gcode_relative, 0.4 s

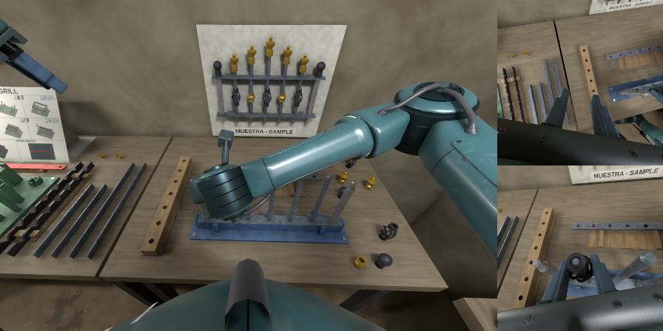R 423 64 212, 70 16 -70, 24 -97 1, 33. L 488 375 422, 39 -19 -90, -44 -90 0, 33. Base. Head 0 43. Camera 112 0 559, 73 0 -69, 0 -100 0

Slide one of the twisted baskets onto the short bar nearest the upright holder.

T1 G91 G1 X-0.3 Y0.3 Z-59.7 A0.0 B0.0 C0.0 S0.0
